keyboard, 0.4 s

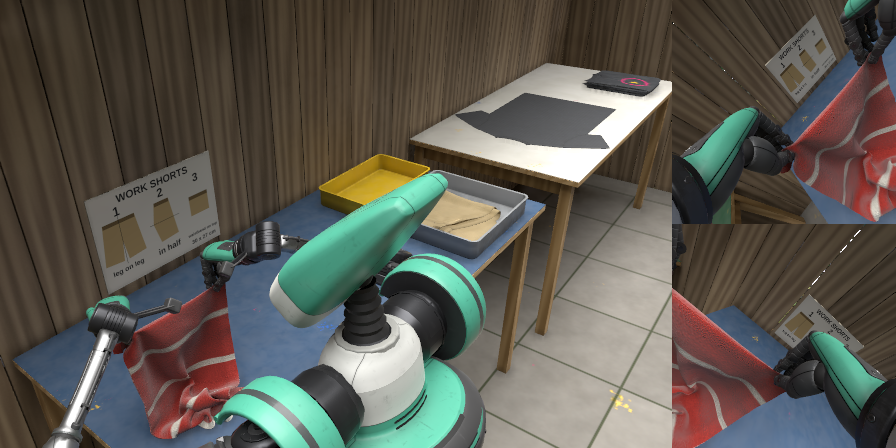R -297 776 1099, -26 95 16, -81 -31 50, 1, tips 14 36 125, 22 51 126, 1 52 126, -13 47 122, -28 49 110. L -439 771 923, -14 95 28, 42 32 -85, 0, tips 16 -36 124, 22 -51 126, 2 -50 126, -12 -47 122, -28 -49 109. Base. Camera 1035, -1 50 87, 100 3 0

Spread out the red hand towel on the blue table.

R> d7 r16 s1 i1 e1 j2 x1 L> d3 r15 s1 i1 e1 j1
